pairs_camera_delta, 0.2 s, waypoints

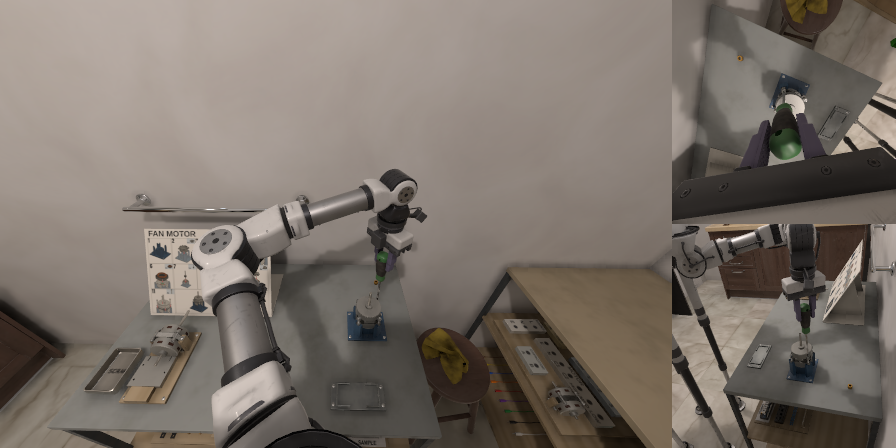R 131 103 612, 0 81 58, 56 49 -67, 33. Base. Camera 714, 0 -81 -58

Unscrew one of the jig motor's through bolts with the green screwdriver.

position x=+0 y=+1 z=+1 rotation rx=+0.0 ry=+0.4 rz=+0.2 grip=-9 | base forward=+0 left=+0 turn_left=+0.0
